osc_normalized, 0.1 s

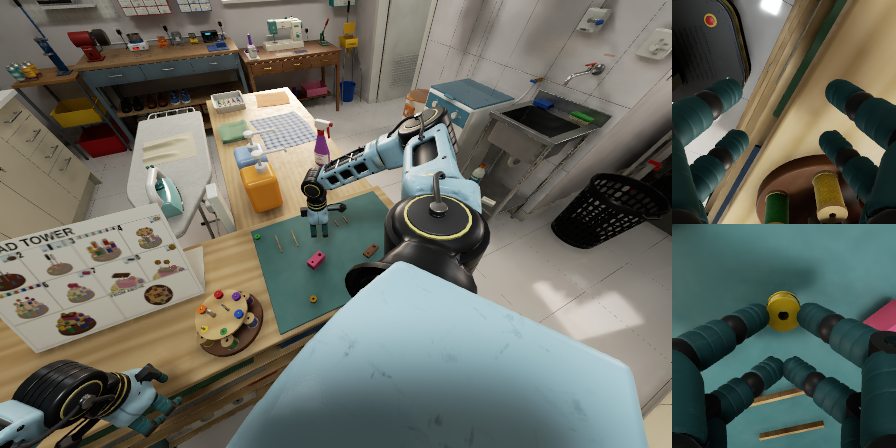R 385 -455 55, 0 0 -100, -60 80 0, 15, tips 19 -16 130, 19 15 131, -19 6 127, -19 -7 127. L 423 107 77, -1 0 -100, 99 -14 -1, 48, tips 19 32 131, 19 -32 131, -19 -32 131, -19 32 131. Base. Head -60 50. Camera 92 -69 684, 32 -55 -77, -86 -51 0

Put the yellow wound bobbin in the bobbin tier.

[0.034, 0.139, 0.041, -0.004, 0.004, 0.056, 0.99, 0.000, 0.000, 0.000, 0.000, 0.000, 0.000, 0.000, 0.000, 0.000, 0.000, 0.000, 0.000, 0.001, 0.002, -0.001, 0.000, 0.000, 0.000, 0.14, 0.000, 0.000, 0.000, 0.000, 0.000, 0.000, 0.000, 0.000, 0.000, 0.000, 0.000, 0.000, 0.000, 0.000, 0.000, 0.000, 0.000]
